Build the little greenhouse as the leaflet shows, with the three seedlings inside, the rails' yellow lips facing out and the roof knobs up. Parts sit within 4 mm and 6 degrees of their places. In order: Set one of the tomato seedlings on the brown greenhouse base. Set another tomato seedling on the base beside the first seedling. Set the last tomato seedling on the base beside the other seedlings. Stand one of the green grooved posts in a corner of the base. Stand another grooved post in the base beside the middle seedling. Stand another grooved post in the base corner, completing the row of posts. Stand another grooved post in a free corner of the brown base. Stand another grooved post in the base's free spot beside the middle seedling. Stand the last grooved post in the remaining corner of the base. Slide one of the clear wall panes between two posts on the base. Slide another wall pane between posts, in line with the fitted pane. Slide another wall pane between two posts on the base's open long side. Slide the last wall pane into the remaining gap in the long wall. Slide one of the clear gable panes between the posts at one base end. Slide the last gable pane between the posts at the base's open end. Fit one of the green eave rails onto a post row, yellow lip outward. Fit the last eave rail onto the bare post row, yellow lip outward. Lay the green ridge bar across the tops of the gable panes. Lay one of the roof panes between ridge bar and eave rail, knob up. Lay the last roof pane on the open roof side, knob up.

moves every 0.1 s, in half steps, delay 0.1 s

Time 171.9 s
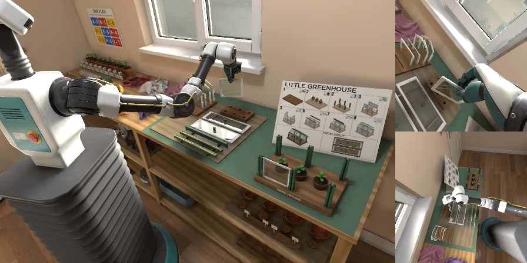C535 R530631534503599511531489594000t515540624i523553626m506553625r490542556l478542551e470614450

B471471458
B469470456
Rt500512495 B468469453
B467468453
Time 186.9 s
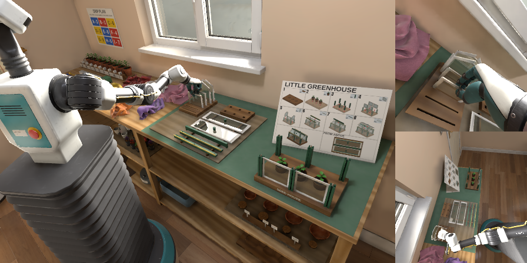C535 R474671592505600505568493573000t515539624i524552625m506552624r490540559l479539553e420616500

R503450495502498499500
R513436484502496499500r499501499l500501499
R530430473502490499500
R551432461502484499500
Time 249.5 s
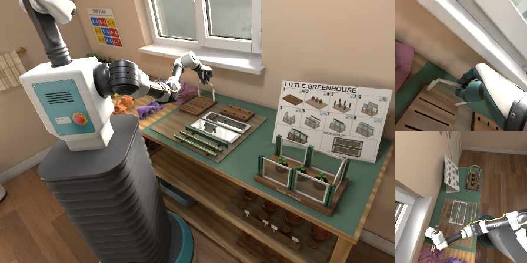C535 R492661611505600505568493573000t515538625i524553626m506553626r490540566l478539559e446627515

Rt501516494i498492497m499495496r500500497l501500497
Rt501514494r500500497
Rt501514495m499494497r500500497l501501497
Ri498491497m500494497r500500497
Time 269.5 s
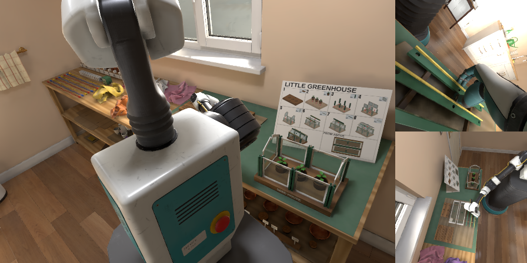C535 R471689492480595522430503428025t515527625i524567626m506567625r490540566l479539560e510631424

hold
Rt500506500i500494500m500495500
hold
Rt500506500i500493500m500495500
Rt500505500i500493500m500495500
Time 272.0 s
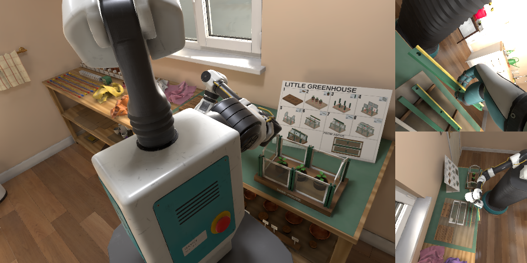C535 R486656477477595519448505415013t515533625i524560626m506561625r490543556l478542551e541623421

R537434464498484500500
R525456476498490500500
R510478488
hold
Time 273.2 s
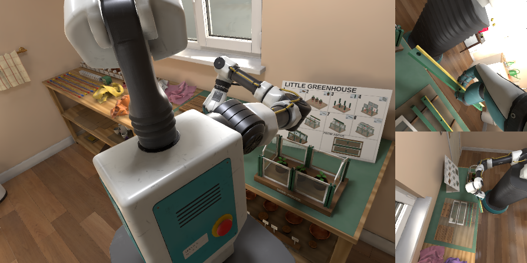C535 R505643463476596517455505411013t515533625i524560626m506561625r490543556l478542550e565607410

B445502452
B440502447
B439503447
B442503448
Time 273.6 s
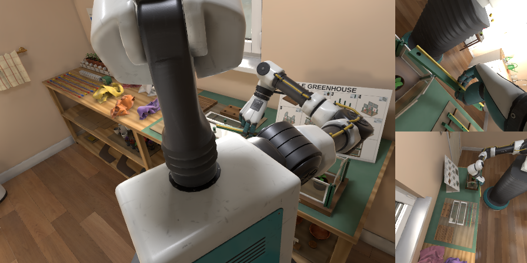C535 R536642438479595521443505418013t515533625i524560626m506561625r490543556l478542550e585607384

B449502454
B457501461
B469501472
B482500484
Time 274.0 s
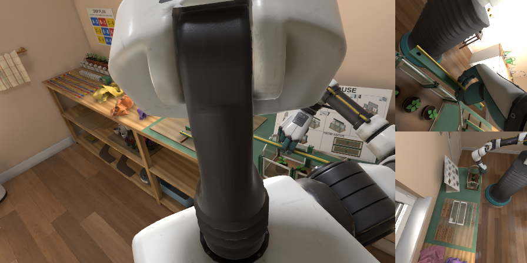C535 R563642410481595524432505427013t515533625i524560626m506561625r490543556l478542550e605609346

hold
hold
hold
hold
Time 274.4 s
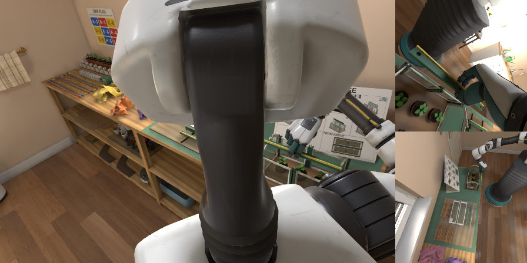C535 R564643409482596523431505427013t515533625i524560626m506561625r490543556l478542550e605610343

hold
Rt501519493i498489496m500492497
hold
hold
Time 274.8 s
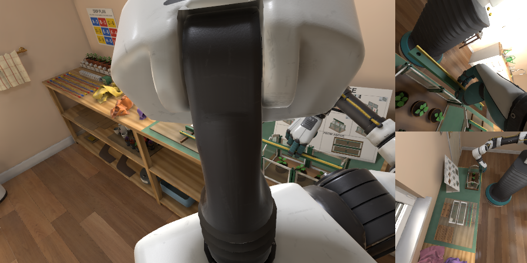C535 R565642409482595524432505427013t515533624i524560626m506561625r490543556l478542550e606608343

hold
R498524500500502502500
R500548500499504504500
R500558500499504504500
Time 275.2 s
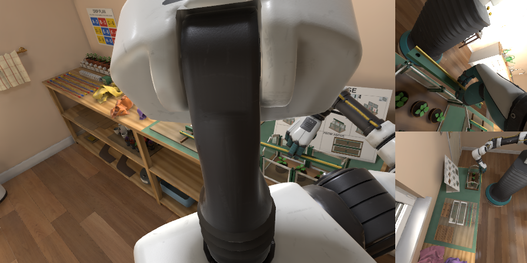C535 R564646409481595524431504428013t514533624i524560626m506561626r490543556l478542550e606609343

R500550500499502504500t503518494
R498530498
hold
hold
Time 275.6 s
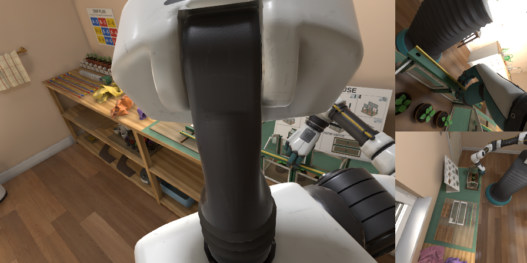C535 R564655409479595523430501429013t514533624i524560626m506561626r490543556l478542550e604615341

hold
R500496498
R502498498500502502500
R502500498501504504500
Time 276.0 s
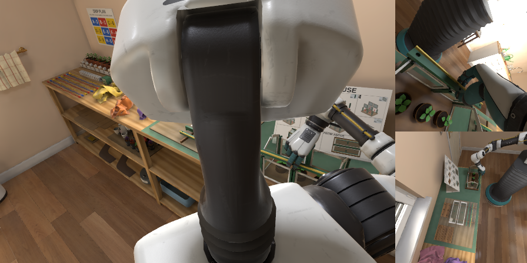C535 R564655409479595523430501429013t514533624i524560626m506561626r490543556l478542550e604615341

R500502498
R498506498
R498508498
R498506498t504518494
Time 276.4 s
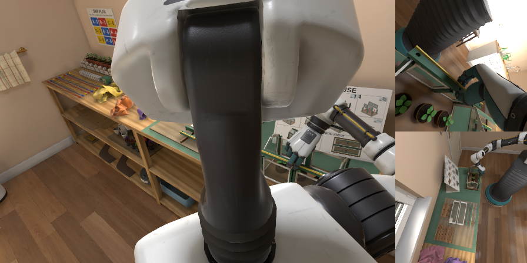C535 R565657409478595523429500430013t514533624i524560626m506561626r490543556l478542550e605615341

R500506498
R500506498
R498506498
R498506498
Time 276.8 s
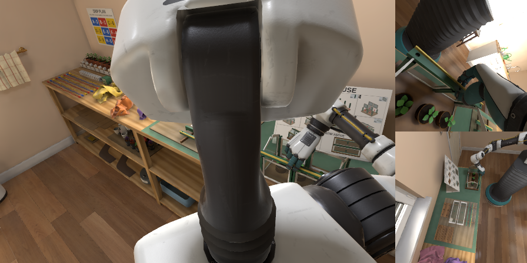C535 R565659409478595523429500430013t515533624i524560626m506561626r490543556l478542550e604616340

R498508498
R498508498
R498506498
R500504498
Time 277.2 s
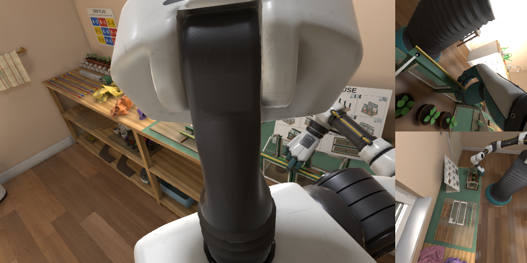C535 R564661409478595523429500430013t515533624i524560626m506561626r490543556l478542550e603618340

R500502498
hold
R500496498
hold
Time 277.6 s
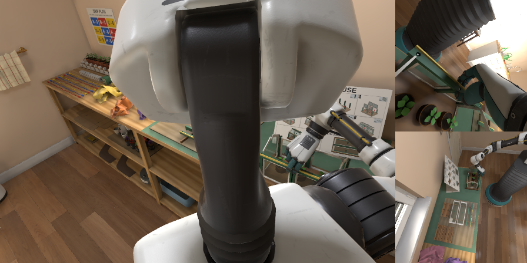C535 R564662409478595523429500430013t515533624i524560625m506561625r490543556l478542550e603618340

hold
hold
hold
hold
Rt502511497i498494498m500495498
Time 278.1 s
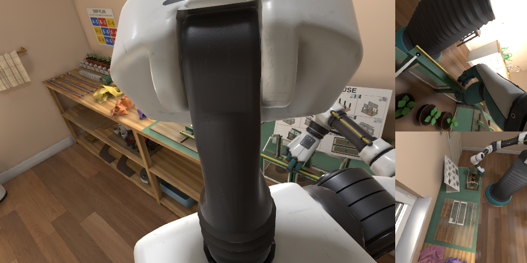C535 R565662409478595523429500430013t515533624i524560625m506561625r490543556l478542550e603618340

Rt500502500i500499500m500499500
Rt500498500i500502500m500502500
Rt500497500i500504500m500504500
Rt500493500i500508500m500508500r500499501l500499501
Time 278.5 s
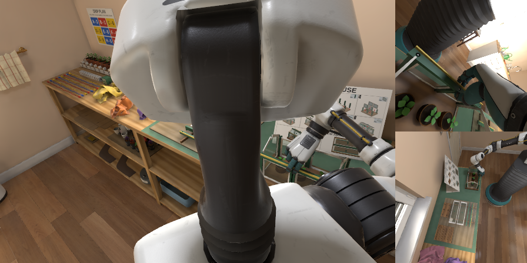C535 R565661409478595523429500430017t515531625i524562626m507563626r490543556l478542550e603618340

Rt500493500i500507500m500507500r500499502l501497503
Rt500496500m500503500r500498506l500499504
Rr500499504l501498504
Rr500497504l501499505
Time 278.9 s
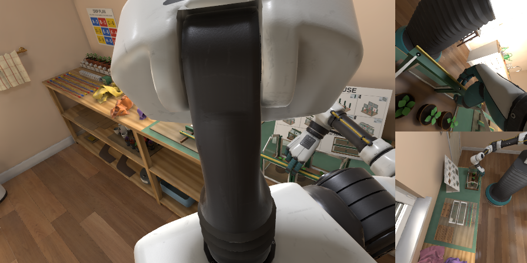C535 R565662409478595523429500430030t514524625i524569626m507569626r490541560l478540554e603618340

Rr500499505
R498488498l500501503
R498466498r500501503l500500502
R498442500t501504499i499497499m500498499l500500501
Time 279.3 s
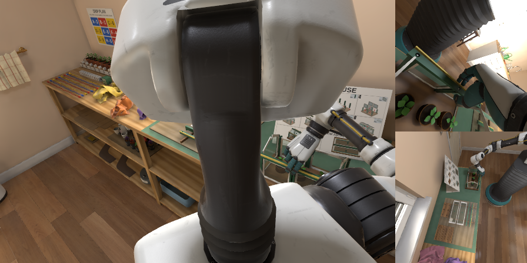C535 R565660409478595523429500430030t514524625i524569626m507569626r490540565l479539559e603617340

R495426505500504500500t501509498i499495499m500496499r500500498l500500499
R491426507500506500500t500503500i500498500m500499500r500500501l500500501
R489434510500506500500t500504499i500498500m500498499r500500499l500500499
R489454510500504500500t500496501i500501501m500501501r500500501l500500501
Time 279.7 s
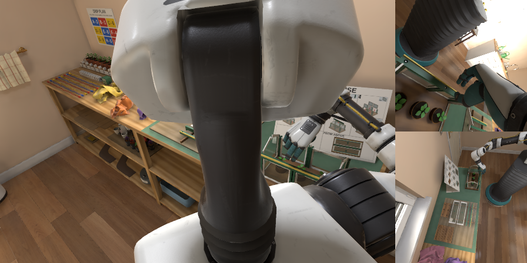C535 R564646411479595524427501432022t515530624i524566625m507566625r490540565l479539559e606611342

R493474505i500501500m500501500
Rt500497501
Rt500499500
hold
B501500500
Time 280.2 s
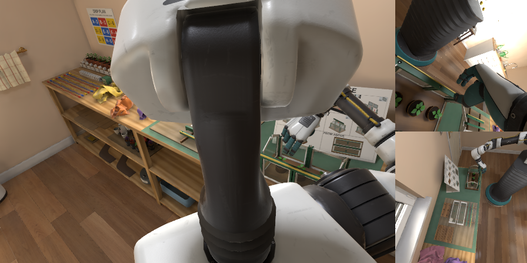C535 R563642412479595524426501433025t515527624i524567625m507567625r490540566l478539560e605609344

B505501501
B511503503
R496498503 B517505505
B523506507
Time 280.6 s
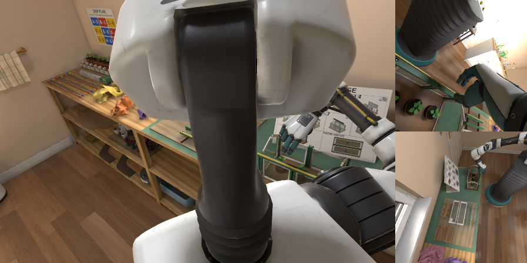C535 R561641414479595524426501433025t515527624i524567625m507567625r490540566l478539560e604609346

B529507509
B535509511
B539510512
B542511512
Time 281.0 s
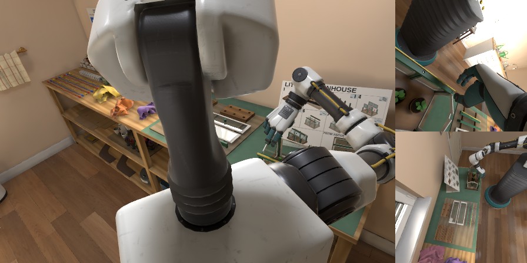C535 R547642430478595524428501430025t515527624i524567625m507567625r490540566l478539560e592610364

B545512513
B548513515
B551514516
B551514515
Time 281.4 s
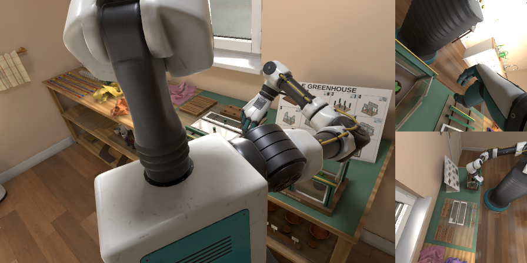C535 R528642450477595523432501427025t515527624i524567625m507567625r490540566l478539560e576609386

B550513515
B550513515
B548513514
B545512513
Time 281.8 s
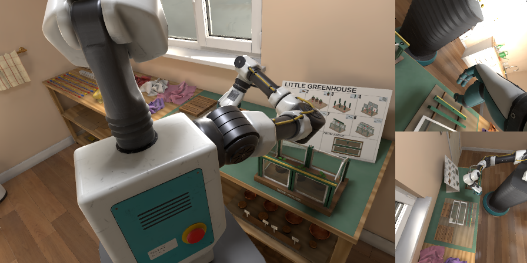C535 R508642470476595521435501424025t515527624i524567625m507567625r490540566l478539560e559609408

B542511513
B539510512
B533509510
B528507508
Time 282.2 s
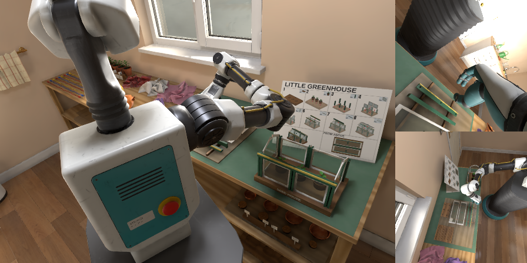C535 R491642485475595520438501422025t515527624i524567625m507567625r490540566l478539560e544609424

B522505506
B516504505
B509503503
hold
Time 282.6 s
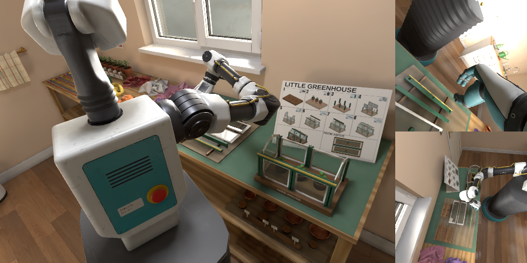C535 R484642491475595520439501421025t515527624i524567625m507567625r490540566l478539560e538609431

hold
hold
hold
hold
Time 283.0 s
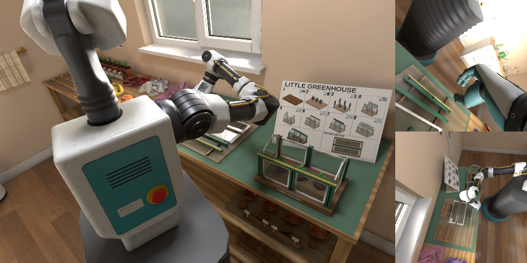C535 R484642490475595520439501421025t515527624i524567625m507567625r490540566l478539560e538609431

hold
hold
hold
R498500498
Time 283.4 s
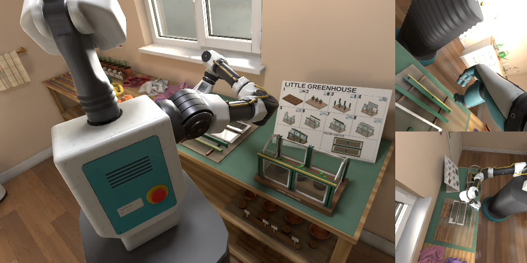C535 R484642491475595520439501421025t515527624i524567625m507567625r490540566l478539560e538609431

R496520502500502500500
R494542506500504498500
R492564510500506498500
R490578512500506498500
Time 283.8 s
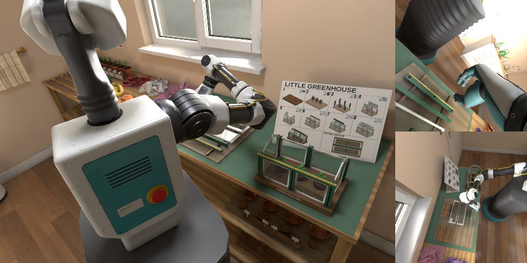C535 R483650492476595521437501422025t515527624i524567625m507567625r490540566l478539560e534615431

R488586512500508498500
R488586514500508498500
R490584514500506498500
R490578512500506496500
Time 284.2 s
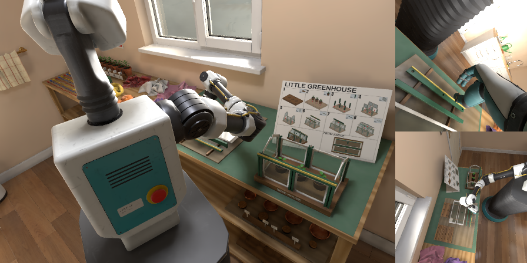C535 R481670496478595521433501426025t515527624i524567625m507567625r490540566l478539560e524627430

R492562508502506496500
R494546506502504498500
R496522502
hold
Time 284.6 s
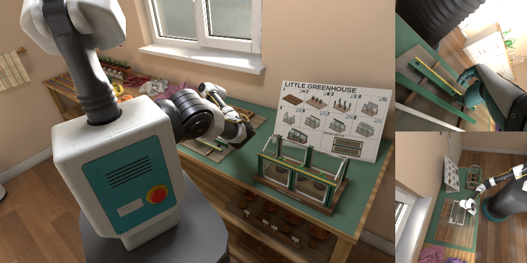C535 R480681497480596522431502428025t515527624i524567625m507567625r490540566l478539560e518632429

hold
hold
R496516502
R494532508500502500500
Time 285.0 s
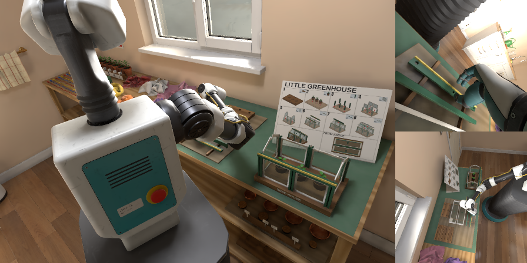C535 R480682498480596522431502428025t515527624i524567625m507567625r490540566l478539560e517632430

R490536508
R492528506
R496514502
hold
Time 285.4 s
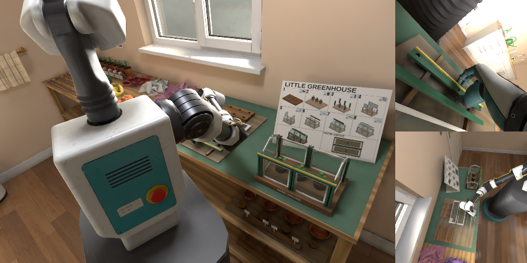C535 R478689499480596522430502428025t515527624i524567625m507567625r490540566l478539560e511634431

hold
Rt500505500i500496500m500496500
hold
Rt500505500i500496500m500496500
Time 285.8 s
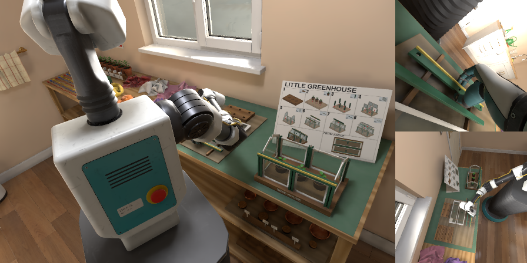C535 R478689499480596522430502428021t515529624i524565625m507565625r490540566l478539560e511634431

Rt500504500i500495500m500496500
Rt500499500m500496500
Rt500502499i500499500m500499500
Rt501510497i499498499m499498499r500500499l501500499
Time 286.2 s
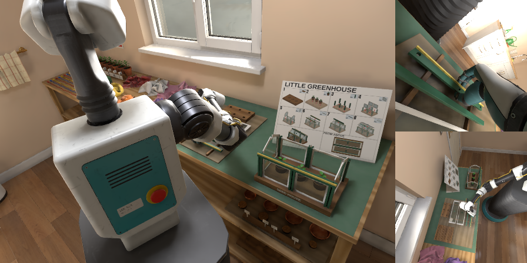C535 R478689499480596522430502428016t515530625i524561626m507561625r490540566l478539560e511634431

Rt502517495i499495498m499496498r500500497l501500497
Rt502518494i499493497m499493497
Ri499491497m500492496r500500497l501500497
Rt501515495r500500497l501500497
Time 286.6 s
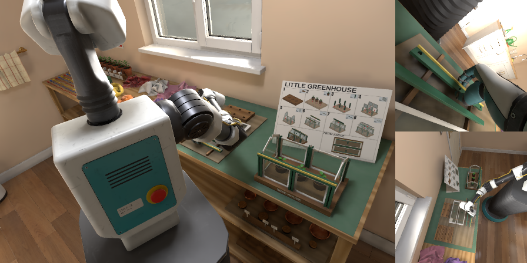C535 R478689499480596522430502428013t515534624i524562625m506562625r490540563l479539557e511634431

hold
Rr500500497l500500498
R498494496
R498478496r500501497l500501498
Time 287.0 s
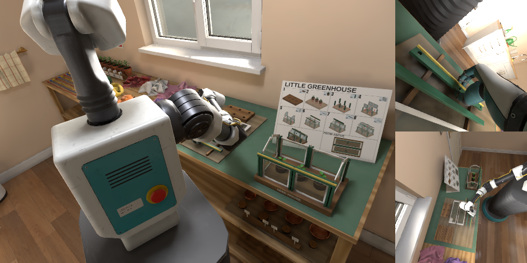C535 R478689499480596522430502428013t515534624i524561625m506562625r491540560l479539554e511634431

R500460498
R502446504502510498500
R504438508500522500500r499501499l500501499
R506438512500530500500
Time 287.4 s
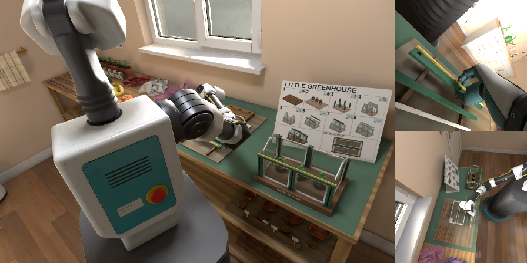C535 R479679501483596524425503434013t515534624i524561625m506562625r490541557l479540552e517631430

R508440516500534500500
R506442518500536500500r500501499l500501499
R506442520500538500500
R506442518500538500500
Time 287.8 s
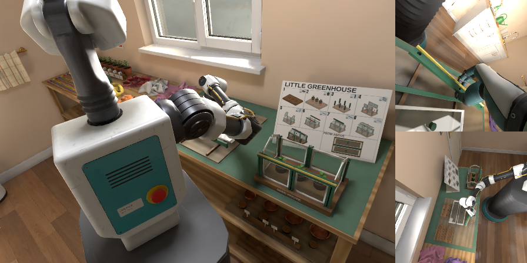C535 R481667505490596527410503456013t515534624i524561625m506562625r490542556l478542551e526626429

R508442518502536500500
R508442518502536500500
R506442518500536500500
R506442518500536500500
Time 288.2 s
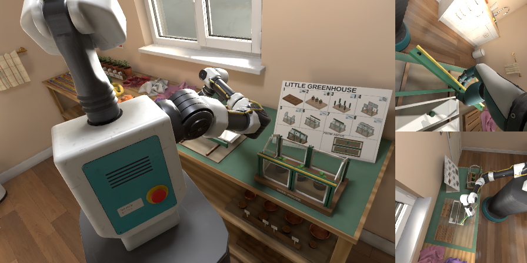C535 R483655509498596529402503482013t515534624i524561625m506562625r490542556l478542551e532620429

R506442520502538500500
R508442520502538500500
R506442518500536500500
R506440520500538500500
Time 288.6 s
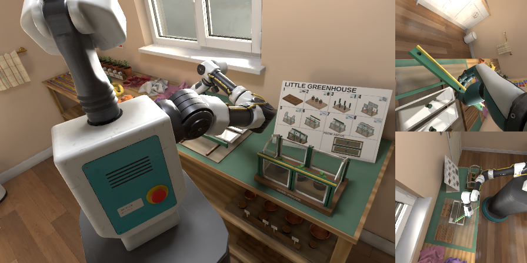C535 R485644514506596529400503509013t515534624i524561625m506562625r490542556l478542551e536615430

R506440520502538500500
R508442520502536500500
R508442520500536500500
R506442520500538498500
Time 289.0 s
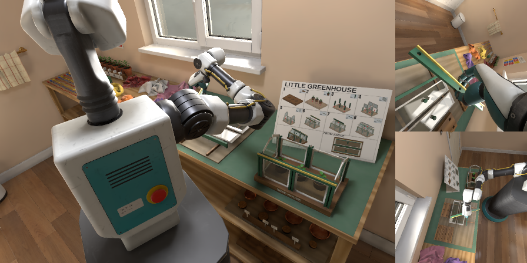C535 R487632519513596526407503536013t515533624i524561625m506562625r490542556l478542551e534613432

R504442520500538498500
R506442518500536498500
R508442518500536500500
R508442520502538500500
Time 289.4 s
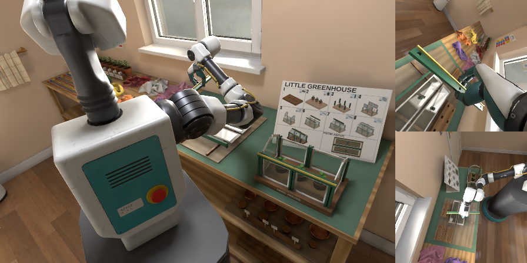C535 R488620523520596521420504560013t515533624i524561625m506562625r490542556l478542551e524616439

R506442520502538498500
R506442520500536498500
R506446518500534498500
R504454514500528498500
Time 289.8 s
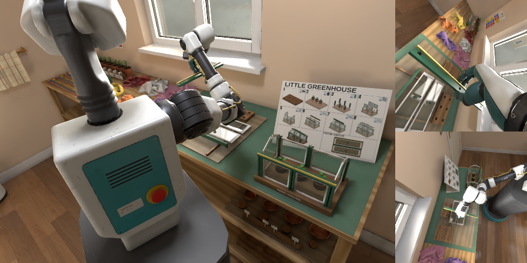C535 R490609528525596515439503579013t515533624i524561625m506562625r490542556l478542551e509615447

R504464508500520498500
R502478502500510498500
hold
hold
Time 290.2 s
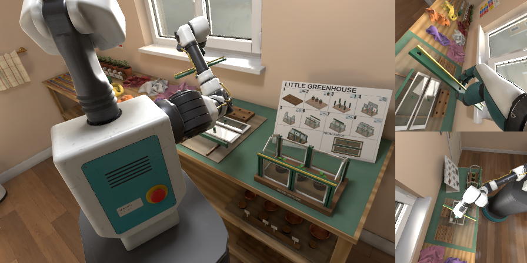C535 R491605529527595512447504585013t515533624i524561625m506562625r490542556l478542551e503613450

hold
B500500499
B496499492
B489498480
B482497466
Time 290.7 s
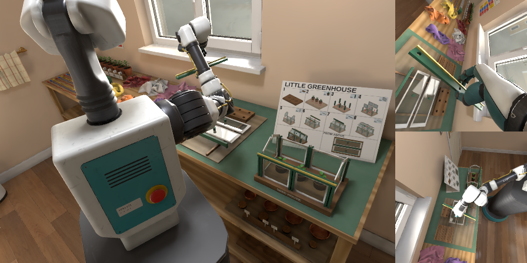C535 R494605528528595512448505585013t515534624i524561625m506562625r490542556l478542551e504613449

B475496452
B468496440
B465495434
B462495429
